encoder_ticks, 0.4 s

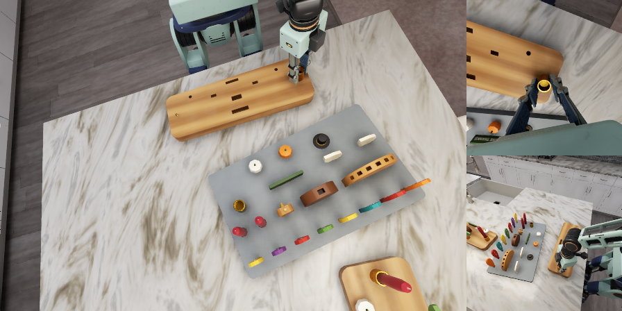R joints -74 35 -51 120 41 44 140, 378 225 64, 0 1 -100, -60 80 1, 29. Torso joints 438. Camera 811 76 700, -33 -11 -94, 16 97 -17
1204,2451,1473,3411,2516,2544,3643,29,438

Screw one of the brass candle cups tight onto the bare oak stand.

1195,2457,1464,3409,2518,2547,3674,23,439
